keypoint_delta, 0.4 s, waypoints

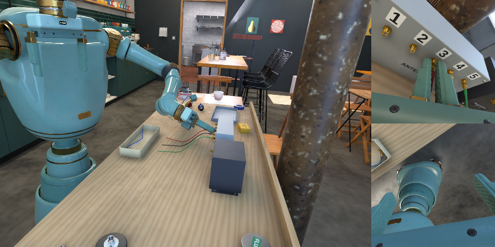R -305 93 599, 0 100 0, -50 0 -87, 110. L 119 333 836, 87 33 -37, -17 -51 -85, 7. Base. Camera 1255, 2 35 94, 100 -5 0

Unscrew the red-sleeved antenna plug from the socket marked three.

R501501499499499501499499501 L503518516494442473492489466 B500500500
